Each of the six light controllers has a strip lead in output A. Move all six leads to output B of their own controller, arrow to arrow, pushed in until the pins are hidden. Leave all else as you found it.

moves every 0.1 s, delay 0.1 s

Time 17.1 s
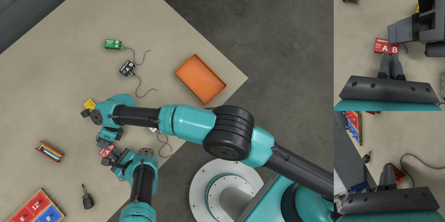C580 R440723255455563437504572569000 L452725249438564544558500581009

hold
hold
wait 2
L499501501
L498501501
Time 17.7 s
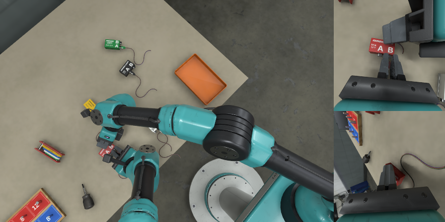C580 R440723255455563437504572569000 L452725250438564544558500581009

L497500501
L497500502
L496500503
L496500503
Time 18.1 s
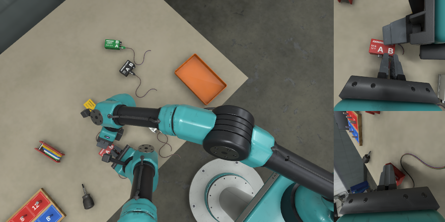C580 R440723255455563437504572569000 L452725251438565544558500581009

R503515497 L494500504
L492500505
L493500505
hold
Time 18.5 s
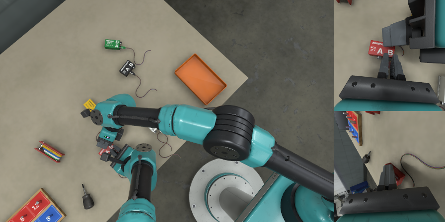C580 R440723255454563437504572569000 L451725251438565544558500581009

hold
R502508499 L498500502501500501510
R501501500 L499500501501500501509
R500500500
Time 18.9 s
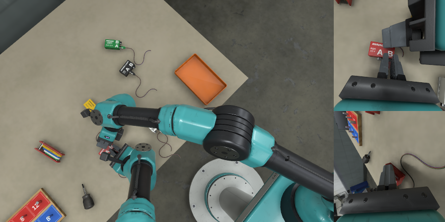C580 R440723255455563437504572570000 L450725252438565544558500581014

R500499501 L501499499
R503496505 L503495497
R506492511 L506489496
R507488518 L505484499
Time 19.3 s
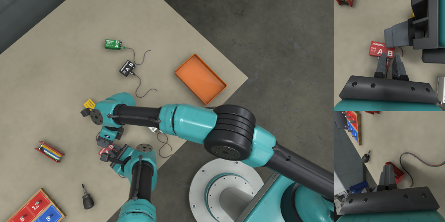C580 R441722257455564438504571570000 L451724251438564545558500581018

R507485525501501501500 L502481503500501501508
R502483535501504504500 L497481511501503501500
R496483542502507506500 L490482521501504501500
R490489545503510507500 L483488530501505502500
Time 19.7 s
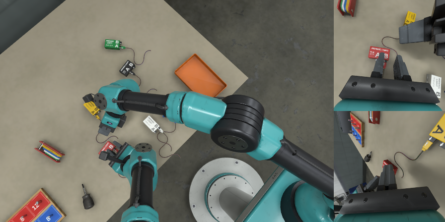C580 R442715269450563441504570571000 L451716254438563547560500580026

R485494544504512508500 L478495535502506502500
R483499545504513509500 L475500537502507502500
R483501543503512510500 L476502536502507502500
R485505538503511509500 L479504531502506502500
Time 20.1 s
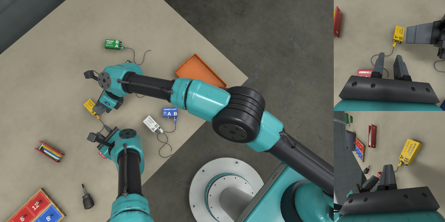C580 R436713289433559454509567574000 L441714270441560554567500574026

R488505530503509507500 L484505524502505502500
R491505522502507505500 L488506518502504501500
R495504515501505504500 L492504512501502501500
R497502507 L496502506
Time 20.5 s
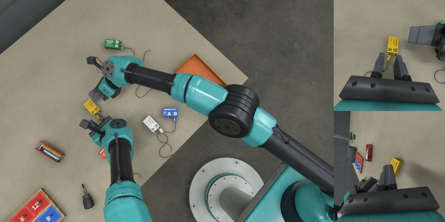C580 R431715301423553465511565575000 L435716280444558559572500569026

hold
L500500500500501500500
hold
hold
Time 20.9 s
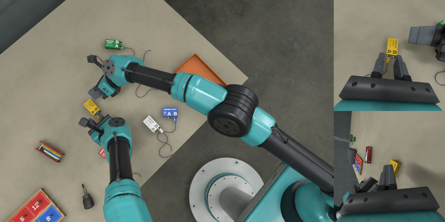C580 R431715302422553466511565575000 L434716281444558560573500569026

R493504497 L497509504500499500492
R487507494 L493517508
R484510492 L492519508
R483508492501499500500 L494515507
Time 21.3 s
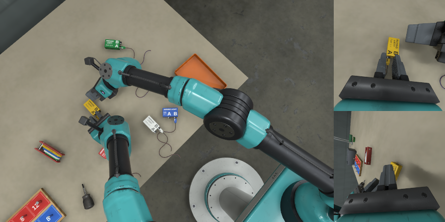C580 R427717301422553466511565575000 L432721283443558559572500569018

R485509493 L496511505
R489507495500500500500 L497506503500500500497
R494507498
R498507499 L500500500500500500485
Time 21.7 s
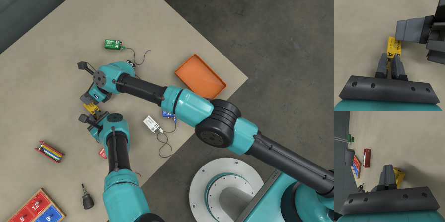C580 R422721298423553466511565575000 L431725285444558559572500569015

R500509500
R501511500
R502514500
R502517499
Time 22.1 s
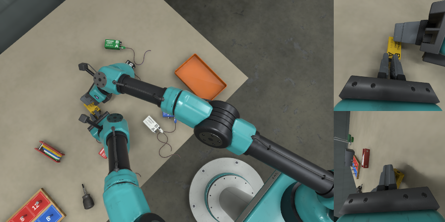C580 R421722298422552465510565575000 L431725285444558559572500569009

R502518499
hold
hold
L501500498
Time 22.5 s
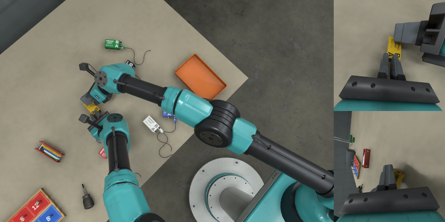C580 R421723298421551465510566575000 L431725285444558559572500569009

R501518499 L503500496
L505500495
L506500495
R502518498 L508500501
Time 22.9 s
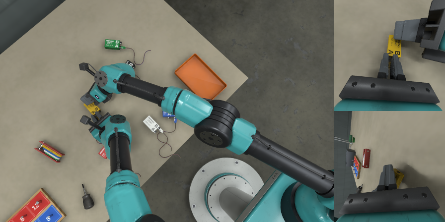C580 R421723298421551465510566575000 L432725283443557559572500569009

L510501508
L508501510
L504501508
hold
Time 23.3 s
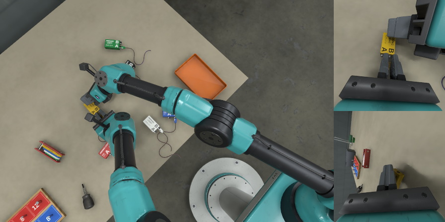C580 R421723298421551465510566575000 L436725286443558559572500569009

hold
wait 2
L499500501
L498500502
L498501502
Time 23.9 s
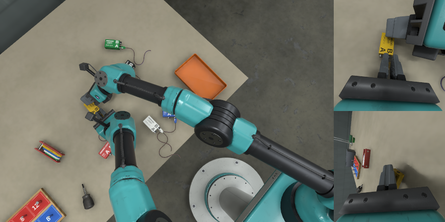C580 R421723298421551465510566575000 L436725287444558559572500569009

L498500502
L497500503
L496500504
L495500505
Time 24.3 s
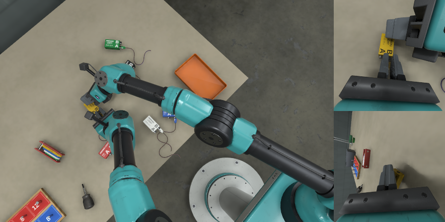C580 R421723298421551466510566575000 L435725287444558559572500569009

R503518497 L494500506
L494500506501500501500
hold
hold
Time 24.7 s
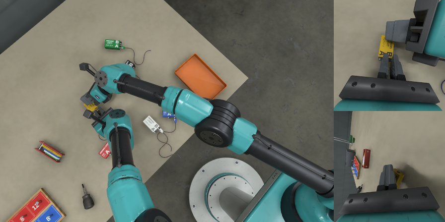C580 R421722298421551466510565575000 L434725288444558559572500569009

R501509498 L498500502501500501510
R500501500 L499500501501500501509
R500500500 L500500500
R501499501 L501500499
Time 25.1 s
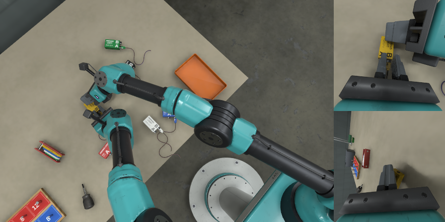C580 R421722298422552466511565575000 L434725289443557559572500569018

R506496502 L503495498
R511492506 L505490497
R517488512501500500500 L509485499500499499500
R522486519502500500500 L513482504501499498482
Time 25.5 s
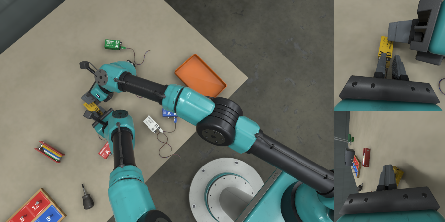C580 R424721300422553466511565575000 L435723288443557559572500569018

R525485527506500500500 L518480514502498496500
R527487534509499500526 L521481523504497493500
R526491539512499500500 L522485532506496490500
R524495540514499499500 L523490537506495489500
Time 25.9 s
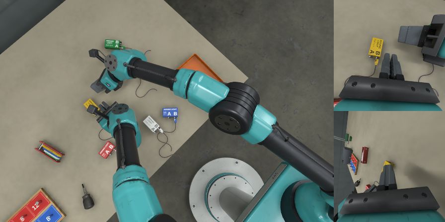C580 R435715311422555470510558581000 L443714293445559559570493571000

R523498541516499499500 L523493539507494488500
R521500541516499500500 L523495540507494488500
R521502542517499500500 L523498541507494488500
R521504540517499500500 L522500540508494487500
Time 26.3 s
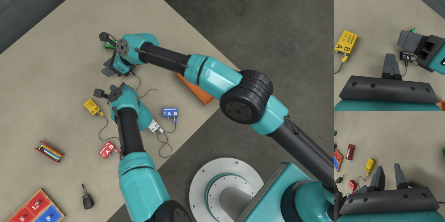C580 R445713329423561482509538592026 L453711310450562561560474576000

R520506539516499500500 L522501539508495487500
R520507540516500500500 L521503539507495488500
R517506534514500500500 L518504533506495490500
R514506528512500500500 L515505527506496491500
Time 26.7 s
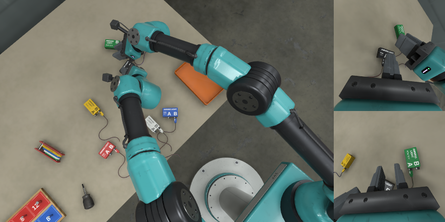C580 R454716346423564497508514599026 L463711327457564563547456577000

R510505520508500500500 L511503519505497493500
R507504513505500500500 L507503513503498496500
R503501506503500500500 L504502507
hold
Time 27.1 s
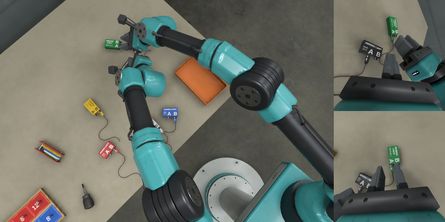C580 R459718356423564505507501600026 L468712337460564565537446576000

R500500500
hold
R499501500500500500492
R495508500
R490516500
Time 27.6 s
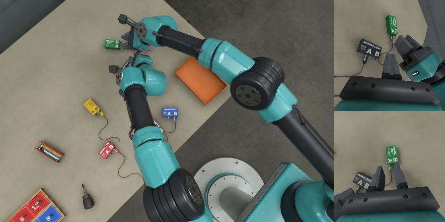C580 R459718356423564505507500600023 L468712337460564566537446575000

R489518500500501500500
R490515501
R493510501
R495507500
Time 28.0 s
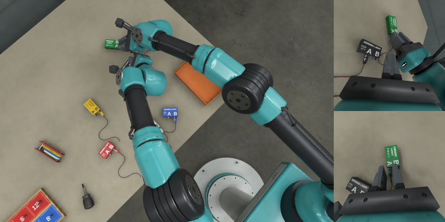C580 R455725357423564506508500600018 L468712337460564566537446575000

hold
hold
R500500500500500500482
hold
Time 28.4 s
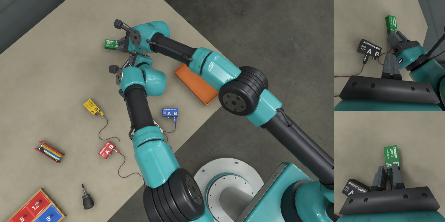C580 R454727357423564506508500600018 L468712337460564566537446575000

hold
hold
hold
hold
R507499499500499500500
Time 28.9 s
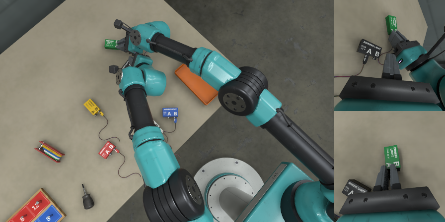C580 R454727357423564506508500600009 L468713337460564566537446575000

R516499498500497500500 L501500501
R525500497500494500500 L502500503
R532500496500492500500 L502501504
R540500495500490499500 L505501508
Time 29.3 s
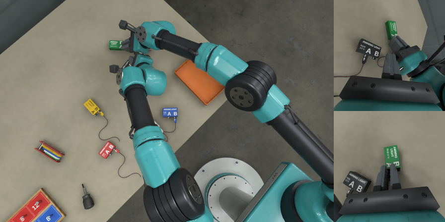C580 R460727356423564503503500600009 L469712338460564566537446575000

R545500494500489499500 L507502512
R542500495499490500500 L508502515
R535501496499492500500 L508502514
R526501497500494500500 L507501512
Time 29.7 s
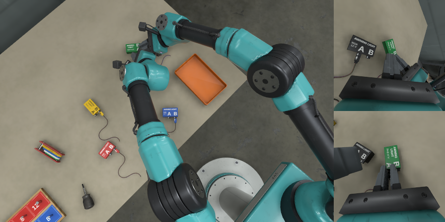C580 R478726353424564492489500599009 L471713343460564566537446575000

R517501498500495499500 L505501508
R508501499 L502501504
hold
hold
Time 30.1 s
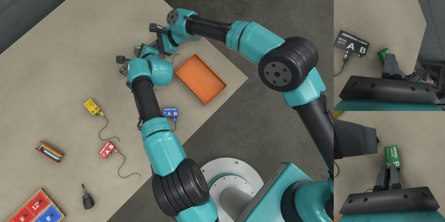C580 R486727352425564486482500598009 L474714346460564566537446575000

R500501500500500500500
hold
L499500501
L496503507
L493507512
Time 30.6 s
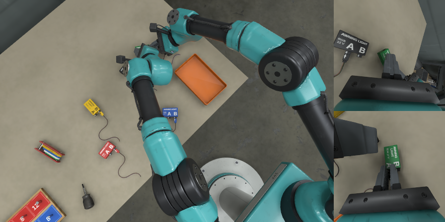C580 R486727352425564486482500598009 L473714347460564566537446575000

L492509515500501500500
L491510517
L492512515
L494512511
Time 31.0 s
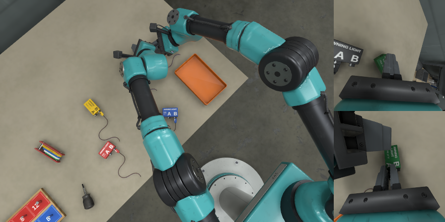C580 R486727352425564486482500598009 L470717353461565566538446575000

L497512505
R500501500 L499513500
L500514498
L500518498
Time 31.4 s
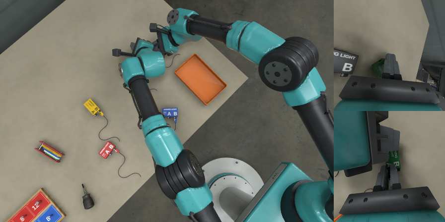C580 R486727352425564486482500598009 L469721356461564567538445575000

L500519498
L500519498498500499500
hold
hold
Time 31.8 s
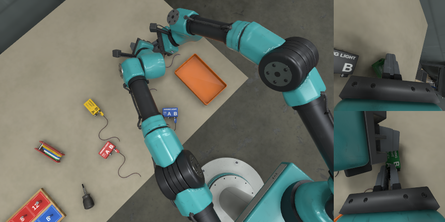C580 R486727352425564486482500598009 L469721356461563568538444574000

R503501500
R505500501 L501520498
R507500501
R508500503
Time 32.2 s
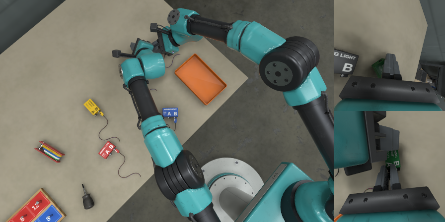C580 R487727352424564487482500598009 L469721356461562568538444573000

R504500508
R498501512 L502520498
R496501511
R496500508
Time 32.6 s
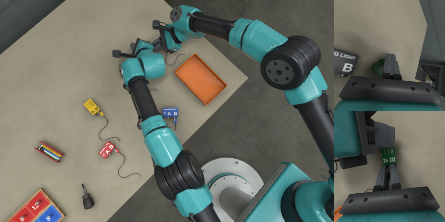C580 R488727355425564486482500598009 L469721356461562568538444573000

hold
hold
hold
R498501500
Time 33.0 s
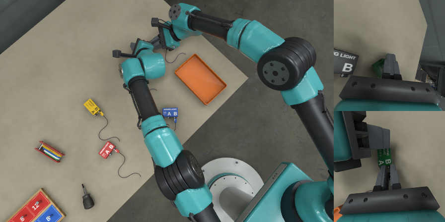C580 R487726357425564486482500598009 L469721356461562568538444573000

R497501500
hold
R497500500
R496500500
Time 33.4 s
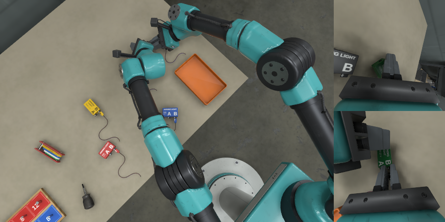C580 R487727357425564486482500598009 L469721356461562568538444573000

R495500499
R493500499 L503520499
R491500498 L504520499
hold
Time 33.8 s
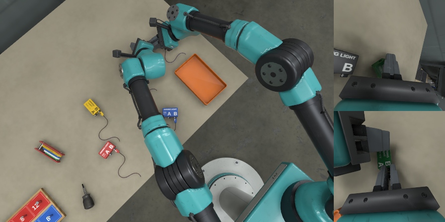C580 R486727357425565486482500598009 L469721356461562568538444574000

hold
hold
R497500499 L502509499
R499500500 L502498498
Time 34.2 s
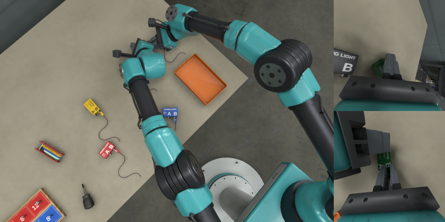C580 R485727357425565486482500598009 L469721356461562568538444574000

L506491491
R498500500 L509486483
R493499501500502500500 L506488482
R486499502500504500500 L501493485
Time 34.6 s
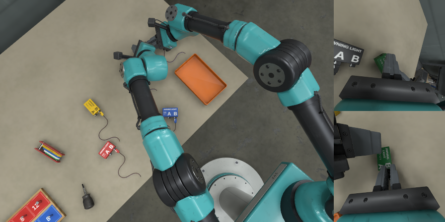C580 R484727357425564486482500598009 L471717351461564566538445575000

R477500503500506500500 L498494483
R470500505500508500500 L496493480
R461499505500509500500 L496492479
R457500506500510500500 L497493482
